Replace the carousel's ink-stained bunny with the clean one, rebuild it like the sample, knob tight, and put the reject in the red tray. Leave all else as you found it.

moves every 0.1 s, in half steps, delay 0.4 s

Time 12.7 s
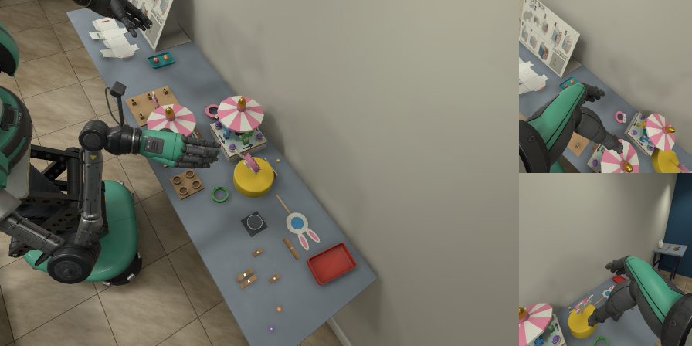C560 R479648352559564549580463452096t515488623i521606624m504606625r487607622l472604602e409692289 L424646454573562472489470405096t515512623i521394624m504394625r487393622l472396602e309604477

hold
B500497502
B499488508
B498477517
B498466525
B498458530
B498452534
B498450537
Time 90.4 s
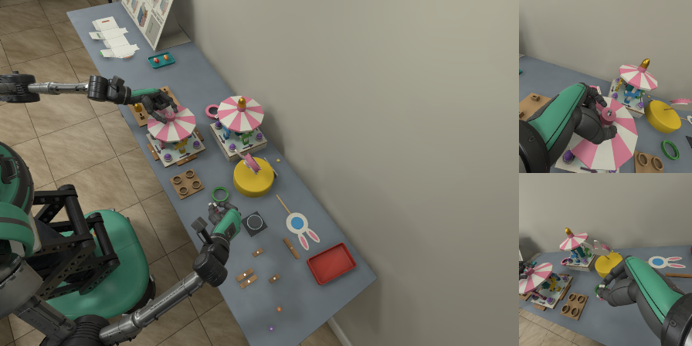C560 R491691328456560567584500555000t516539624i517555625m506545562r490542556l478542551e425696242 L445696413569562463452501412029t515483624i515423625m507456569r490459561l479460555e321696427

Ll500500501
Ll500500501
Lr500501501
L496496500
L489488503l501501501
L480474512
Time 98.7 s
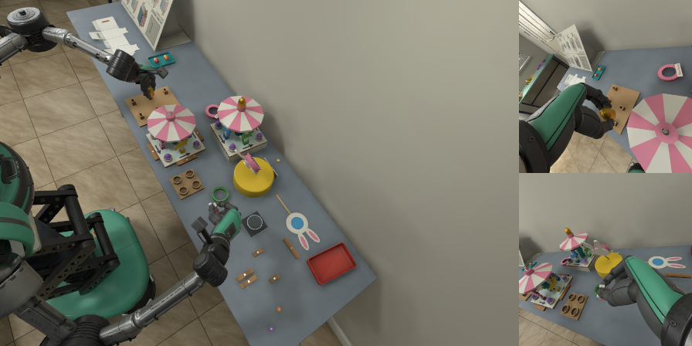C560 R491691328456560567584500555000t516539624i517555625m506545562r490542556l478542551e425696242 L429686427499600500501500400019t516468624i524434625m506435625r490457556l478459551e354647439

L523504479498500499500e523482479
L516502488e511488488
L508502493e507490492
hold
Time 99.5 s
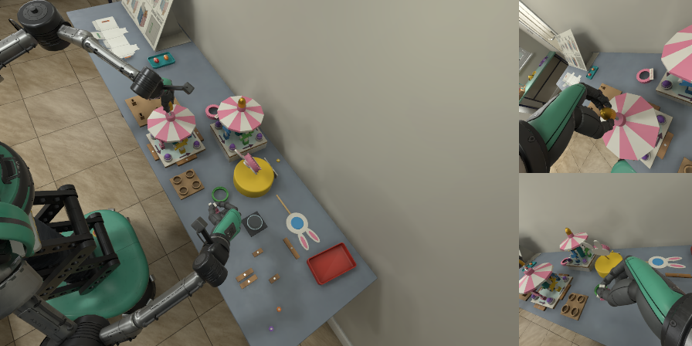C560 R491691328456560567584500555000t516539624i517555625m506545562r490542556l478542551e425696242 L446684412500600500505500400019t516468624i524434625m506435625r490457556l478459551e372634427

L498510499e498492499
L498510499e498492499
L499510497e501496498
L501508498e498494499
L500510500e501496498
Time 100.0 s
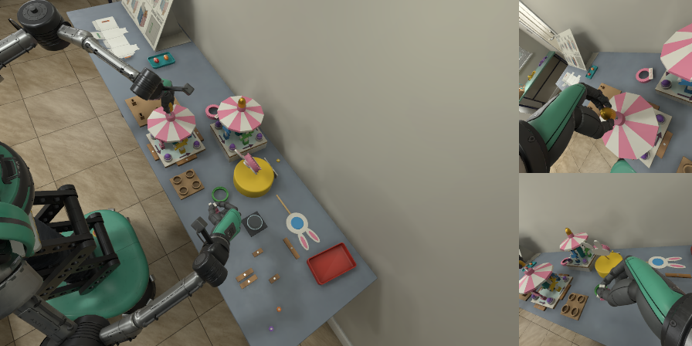C560 R491691328456560567584500555000t516539624i517555625m506545562r490542556l478542551e425696242 L446685412500600499505499400019t516468624i524434625m506435625r490457556l478459551e372633426

L500510500e498494499
L500512500e498494499
L500510500e503490495
L500506500
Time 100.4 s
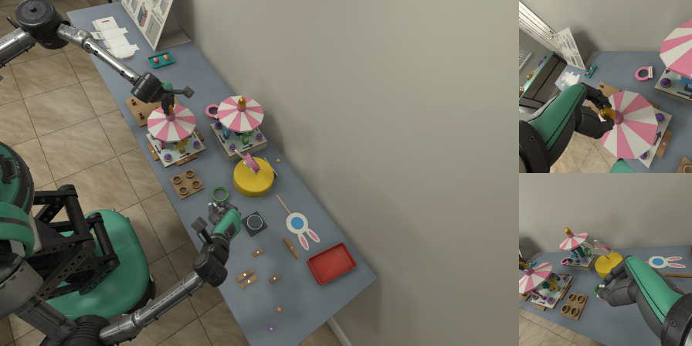C560 R491691328456560567584500555000t516539624i517555625m506545562r490542556l478542551e425696242 L446688411500600499505499400019t516468624i524434625m506435625r490457556l478459551e372632426

hold
L499500502
hold
L499500502500502500500
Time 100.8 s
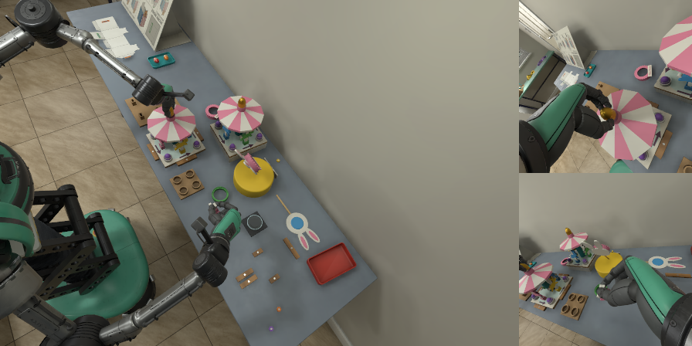C560 R491691328456560567584500555000t516539624i517555625m506545562r490542556l478542551e425696242 L446690411500600499504499400019t516468624i524434625m506436625r490457556l478459551e373631425

L499500502500532500500
L499500502500574500500
L498500503500600500500e423494551
L498502503498606499500
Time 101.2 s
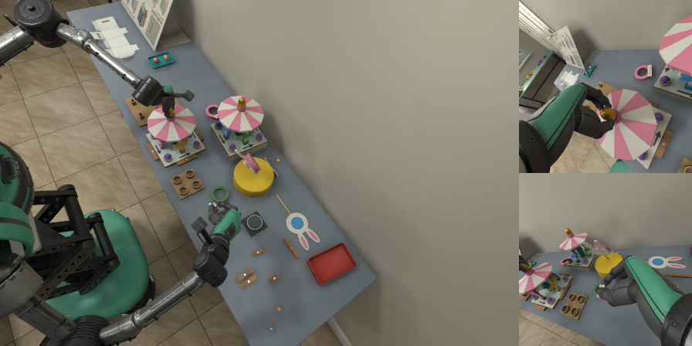C560 R491691328456560567584500555000t516539624i517555625m506545562r490542556l478542551e425696242 L446690411500600499504499400019t516469624i524434625m506436625r490457556l478459551e372631425

L498502503497608501500t502479493m500508497
L498502503499608502500e420516538
L499502502500602500500
L499502502498596499500
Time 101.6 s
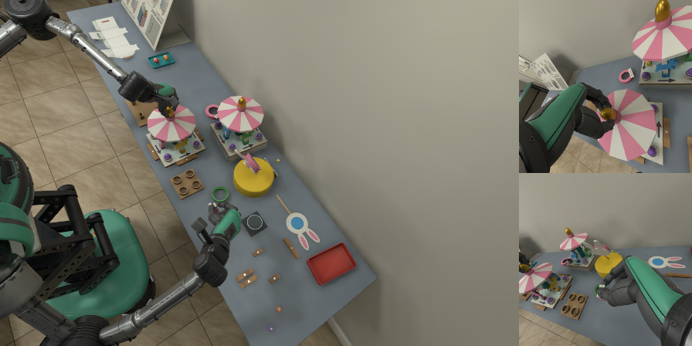C560 R491691328456560567584500555000t516539624i517555625m506545562r490542556l478542551e425696242 L445690412500600500450500413019t516469624i524434625m506436625r490457556l478459551e358630435

L499504502498592499500
L499504502498590499500
L501504503497588501500
L502504501499590502500
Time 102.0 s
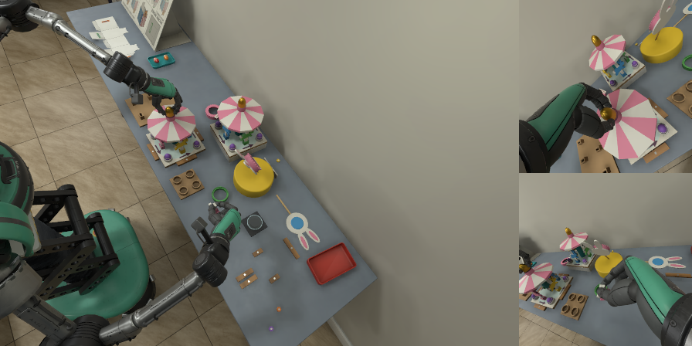C560 R491691328456560567584500555000t516539624i517555625m506545562r490542556l478542551e425696242 L445690412499600500406500465019t517469624i524434625m506436625r490457556l478459551e346633441

L502504501499594502500
L502504501496600503500
L500504500496606503500
L501504498499608502500e595514457
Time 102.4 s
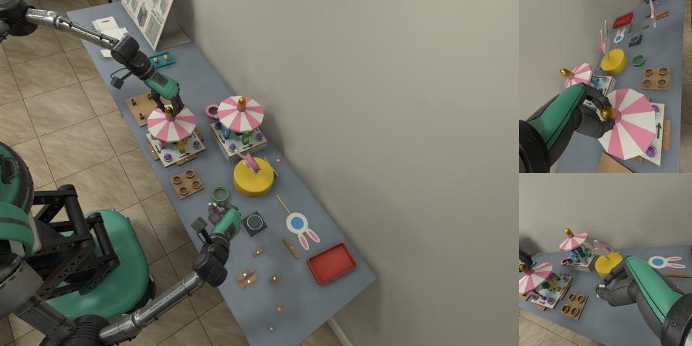C560 R491691328456560567584500555000t516539624i517555625m506545562r490542556l478542551e425696242 L446690413500600500405500532019t517468624i524434625m506436625r490457556l478459551e342639443

L501504498499608502500
L501504498499608502500
L499504497501606503500t500483494
L499502497501574503500t500492498i499505499m500504499
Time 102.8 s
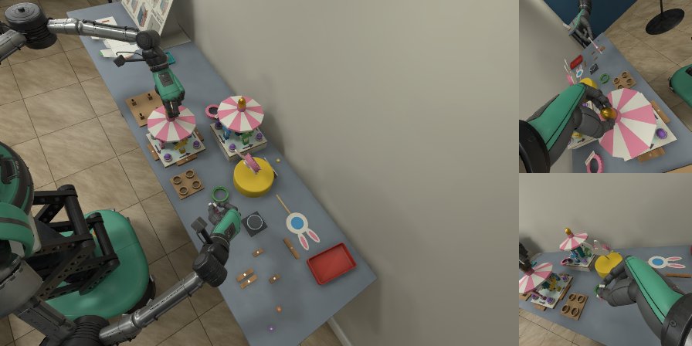C560 R491691328456560567584500555000t516539624i517555625m506545562r490542556l478542551e425696242 L446690413501600500461500592019t517468624i524434625m507436625r490457556l478459551e360647437

Lt501500500i500499500m500499500
L497502501501504503500t500501500
L496502500501496503500t500501500i500498500m500498500
L497502498501466503500t500502500i500498500m500498500e469496531
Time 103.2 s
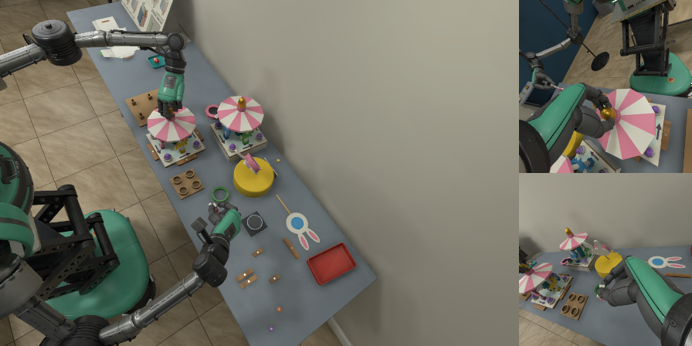C560 R491691327456560567584500555000t516539624i517555625m506545562r490542556l478542551e425696242 L447690413502600500529500596019t517468624i524434625m506436625r490457556l478459551e376647425

L498500499500424500500t500503500i500496500m500496500
L496498500498400499500t499506500m500496500r500502504l500500503
Rt501512496i501490496 L495494502498392499500i500499500m500497500l500501503e395498570
L496494500498392499500r500502507l501502506
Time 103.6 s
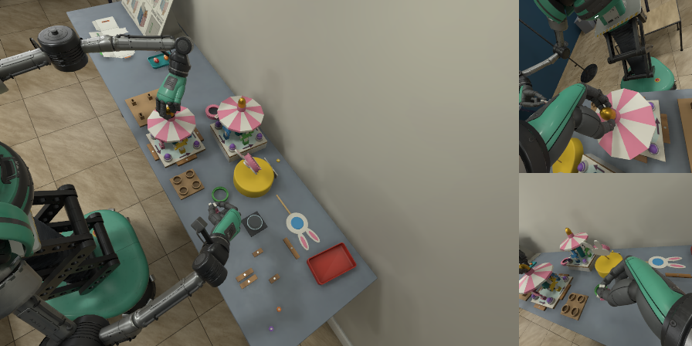C560 R491691328456560567584500555000t516539624i517555625m506545562r490542556l478542551e425696242 L446691413501600500540500592023t517471624i524432626m506434625r490457556l478459551e379647421

L497496496498392499500m500499500r500500504
L497498496498398499500r500500504l500500503e420474529
L499498497499404497500l500500502
L499498497499408497500t499500500r500500502l500500502
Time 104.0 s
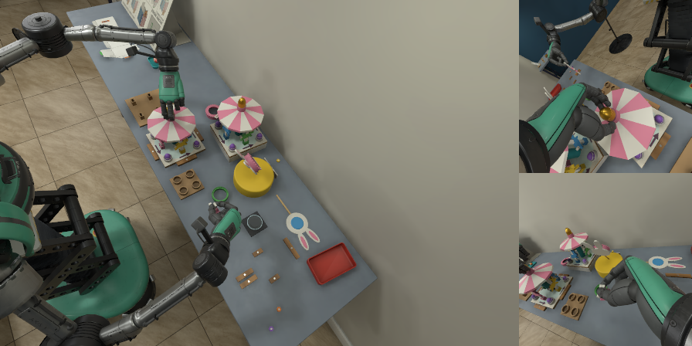C560 R491691328456560567584500555000t516539624i516555625m506545562r490542556l478542551e425696242 L446691413500600501475499597032t516476624i524428626m506430625r490459559l478459553e362647436

L499498497499410497500
L499498497500410500500r500501501
L499498497500406500500e517486494
L501498498500400500500
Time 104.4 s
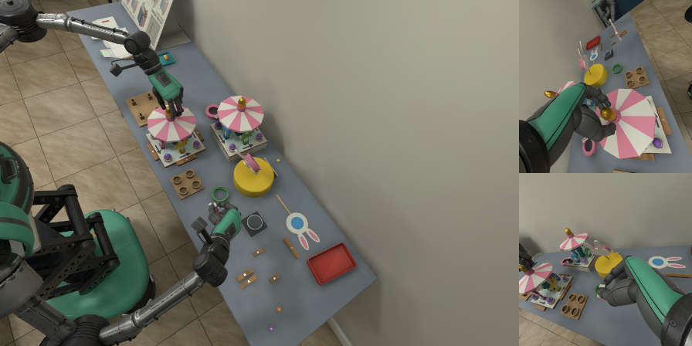C560 R491691328456560567584500555000t515539624i516555625m506545562r490542556l478542551e425696242 L446690412500600500411500545034t516477624i524429626m506429625r490459564l479460558e343640443

L503498499500396500500
L503496499503394499500e575476468
L501498498502394501500
L501498498502392501500e589484451
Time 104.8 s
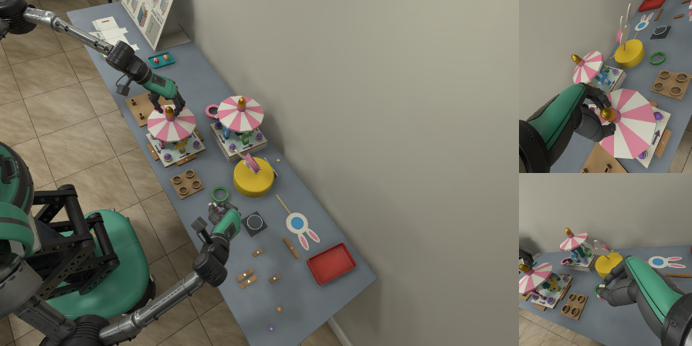C560 R491691328456560567584500555000t515539624i516555625m506545562r490542556l478542551e425696242 L445690412500600499401500487034t515477624i524429626m506429625r490460566l479461559e343636442

L501502498501392503500e589484442
L501500498501398503500t500498500i500503500m500502500
L501498498502434501500t500492500i500508500m500507500
L499500497501478503500t500490500i500506500m500511500
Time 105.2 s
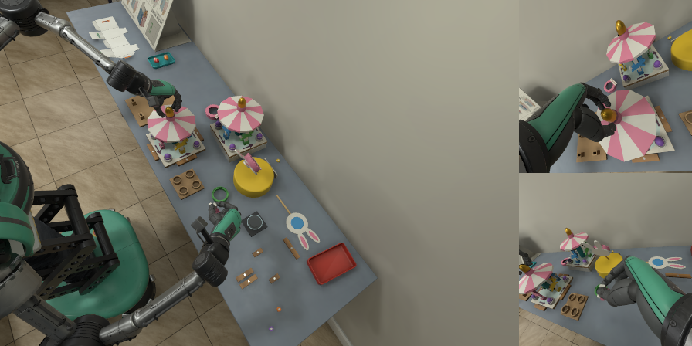C560 R491691328456560567584500555000t515539624i516555625m506545562r490542556l478542551e425696242 L446690412501600499439500421034t515477624i524429626m506429625r490460566l479461559e357633437

L497498501499500502500t500496500i499506500m500505500
L497500501499510502500t500499499i499502499m500501499
L498500499500542500500t501489496i499505498m499505497r500499499l500500499
L498500499500582500500t501480493i499508497m499508496r500500497l500500497e440490542
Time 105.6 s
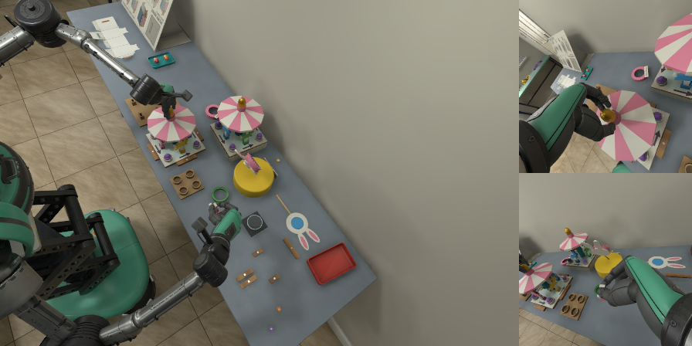C560 R492691327456560567584500555000t515539624i516555625m506545562r490542556l478542551e425696242 L446690412501600500502500400028t515475624i524432626m506431625r490460566l479461559e372632426

L496500500500602500500t501480494i499509498m500509497l501500497
L495500502500606500500i499510497m500509497r500500497
L496500503499606502500t500480494m500510497r500500497l501499498e414512544
L498500503499606502500m499510496l500500498
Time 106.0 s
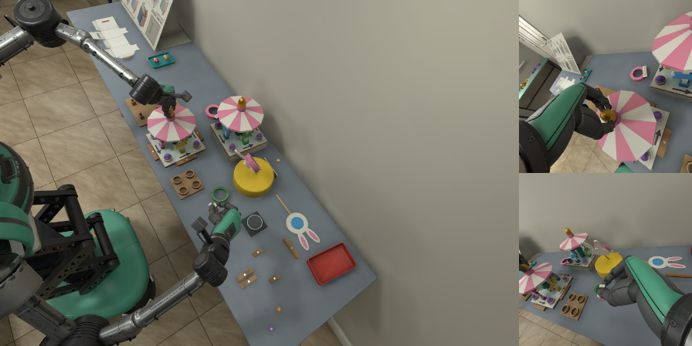C560 R492691328456560567584500555000t515539624i516555625m506545562r490542556l478542551e425696242 L446690412500600500489500401021t516471624i524436625m506435625r490460565l479461559e369632428

L498500503498602499500t499480493i498510497r500500497l500500498
L498502503498596499500l500500498e451522518
L498502503498590499500r500499497l500499498
L500502504498588499500
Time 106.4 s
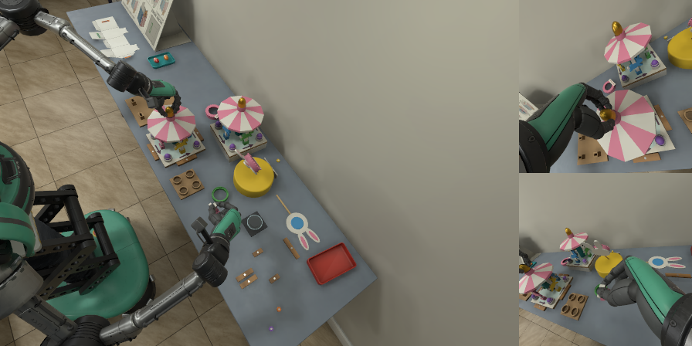C560 R491691328456560567584500555000t515539624i516555625m506545562r490542556l478542551e425696242 L446690412500600500422500437018t517469624i524437625m506435625r490460562l479460556e353633438

L500502504497588501500
L502502505499590502500t499481493r499499499l500499498
L503502504499594502500
L503502504497598501500
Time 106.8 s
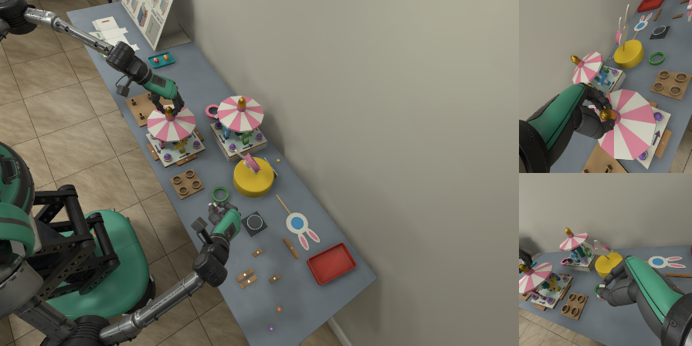C560 R491691328456560567584500555000t515539624i516555625m506545562r490542556l478542551e425696242 L445690412500600500400500505018t516469624i524437625m506435625r491460558l479460553e342637443

L503502504497602501500t498481493r500499499
L502502501499606502500
L502502501499608502500e602500440
L503502499499608502500
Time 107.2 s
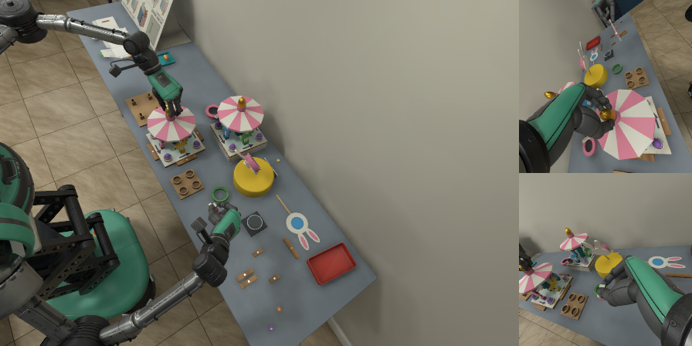C560 R491691327456560567584500555000t515539624i516555625m506545562r490542556l478542551e425696242 L445690412500600501426499567018t516469624i524437625m506435625r490459557l478458551e348644442

L503500499499602502500t499485495i499508497m500508497r500499500
L501500498499564502500t499494498i499503499m500503499
Lt500501500i500499500m500499500r500501500
L501500498t500501500r500501500
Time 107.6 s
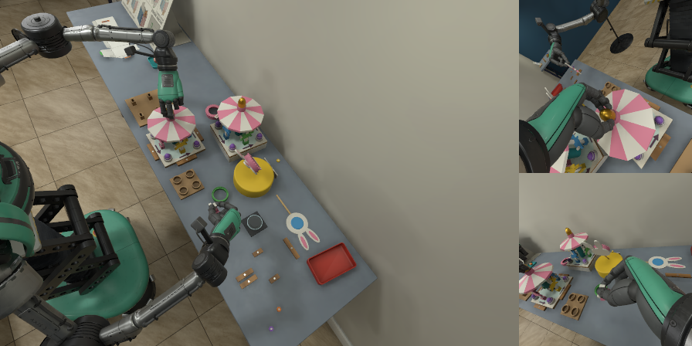C560 R491691328456560567584500555000t515539624i516555625m506545562r490542556l478542551e425696242 L446690413501600500495500600018t516469624i524437625m506435625r490458556l478458551e366648433

Lt500501500i500498500m500498500
Lt500502500i500498500m500498500
Lt499505500i500494500m500495500r500500501l500500501
Lt499506500m500497500r500500503l500501503
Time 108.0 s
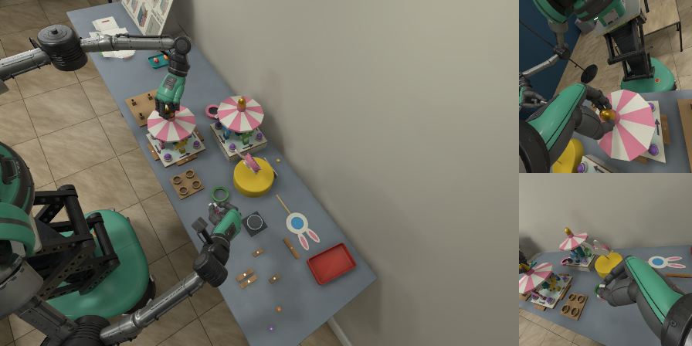C560 R491691328456560567584500555000t515539624i516555625m506545562r490542556l478542551e425696242 L446690413501600499541500591020t516470624i524436625m506434625r490457556l478458551e379647422

Lm500498500r500501504l501503504
L497498501r500501507l501502505
Lr500501505l500501503
Lm501499500r500501504l500500502
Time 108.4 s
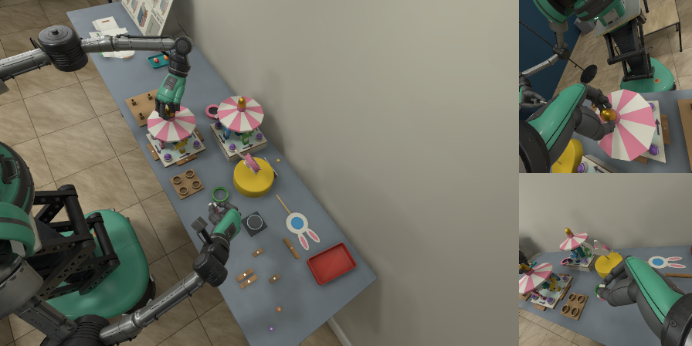C560 R491691328456560567584500555000t515539624i516555625m506545562r490542556l478542551e425696242 L446690412500600500541500591027t516473624i524433625m506431625r490458556l478458551e379647422

Lr500500502l500500502
Lr500500502
Ll500500502
L500498500500480500500e484494516
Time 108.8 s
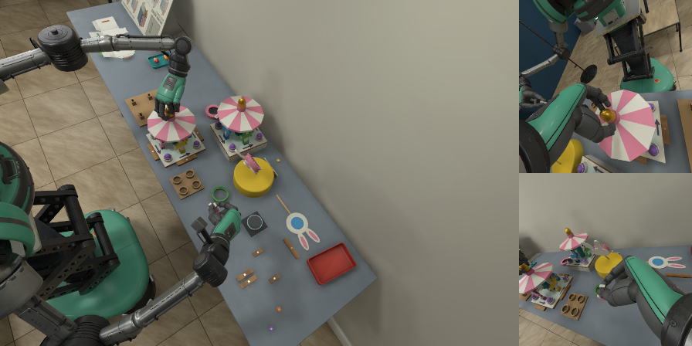C560 R491691328456560567584500555000t515539624i516555625m506545562r490542556l478542551e425696242 L446690412500600500541500591034t515478624i524429625m506429625r490459563l479461556e379647422

L500500500500438500500
L499500502500406500500
L496500503500394500500e398502572
L497498501501392498500
L498498499499392497500
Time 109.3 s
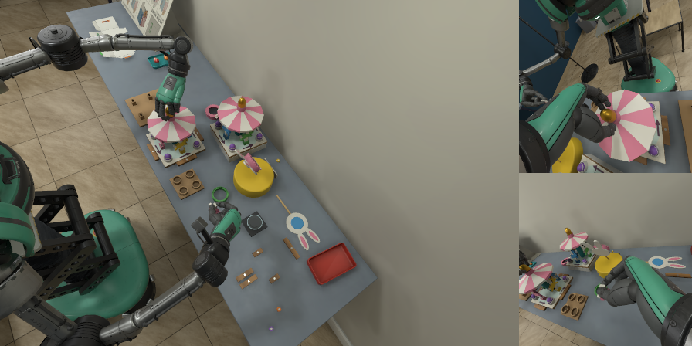C560 R491691328456560567584500555000t515539624i516555625m506545562r490542556l478542551e425696242 L446690412500600500536500593034t515478624i524429625m507428625r490460566l478461559e378646423

L498498499499396497500e414480535
L498498499499402497500
L498498499499406497500
L499498497499408497500e468464505
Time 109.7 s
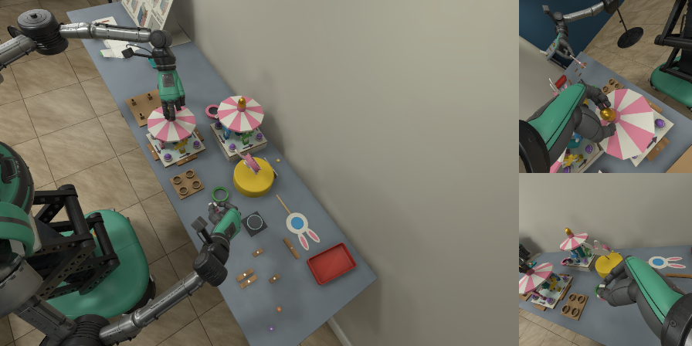C560 R491691328456560567584500555000t515539624i516555625m506545562r490542556l478542551e425696242 L446690413499600501463499593034t515478624i524429625m507428625r490460566l478461559e358646437

L499498497501410498500
L499498497500408500500e506486497
L499500497500402500500
L501498498500396500500
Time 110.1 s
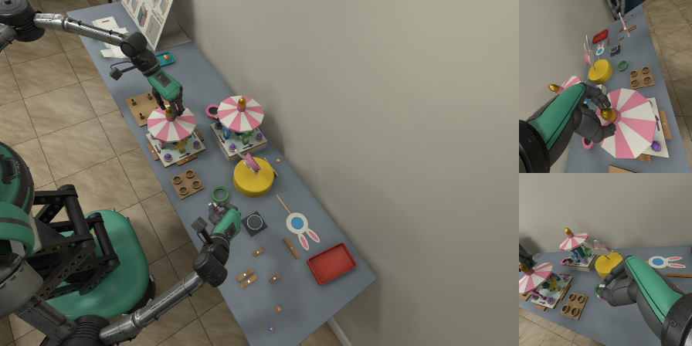C560 R491691328456560567584500555000t515539624i516555625m506545562r490542556l478542551e425696242 L446690413500600500406500535034t515478624i524429625m507428625r490460566l478461559e342639443

L503498499501394498500
L504498497503394499500e582480463
L501498498502392501500e588476453
L501498498501392503500e587482446
